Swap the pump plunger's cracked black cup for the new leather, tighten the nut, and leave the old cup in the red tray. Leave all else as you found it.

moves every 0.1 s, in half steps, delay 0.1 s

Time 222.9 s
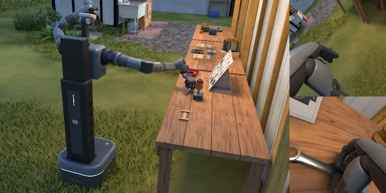C524 R595714774500600500569500427004t517531608i525557609m506545567r487542559e504660736 L385618924501600500469500405096t517513622i529394623m506393625r482393621e307623872

R500476500t501509496m500500498
R500474500t502510496m500500498r500501498
R500478500
R500482500
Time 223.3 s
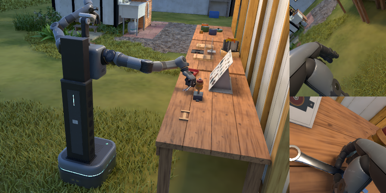C524 R595709774500600500569500427003t517531608i525557609m506545564r486543558e504659736 L385618924501600500469500405096t517513622i529394623m506393625r482393621e307623872

R500488500
hold
hold
hold
R488498500
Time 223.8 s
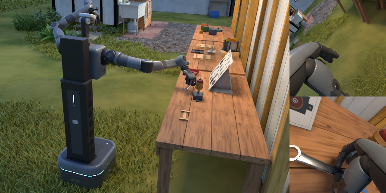C524 R595708774500600500569500427003t517531608i525557609m506545564r486543557e504658736 L385618924501600500469500405096t517513622i529394623m506393625r482393621e307623872

R475494499
R463492497e484502472
R456490495
R454490491
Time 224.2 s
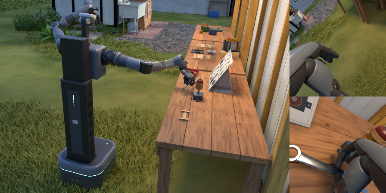C524 R589707773500600500569499427003t517531608i525557609m506545564r486543557e500660731 L385618924501600500469500405096t517513622i529394623m506393625r482393621e307623872

R455488485
R458492468502496501500
R462492450502490501500
R470494433499486502500e447530448
